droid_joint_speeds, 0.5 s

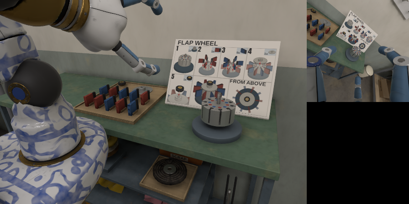R joints 70 -21 -45 137 49 84 -40, 148 -233 349, 91 -12 -40, -6 -99 15, 113, tips 0 -66 147, 55 32 147, -55 32 147. Torso joints 501. Base. Camera -208 -443 411, 80 42 -43, 45 -89 -5

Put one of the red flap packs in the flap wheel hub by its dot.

[0.08, -0.13, 1.22, -0.01, 0.21, -0.67, 0.77, 0.45, 0.000, 0.023, 0.000, -0.029, -0.017, 0.000, 0.028, -0.017, 0.000, 0.002, 0.000, 0.000, 0.000]
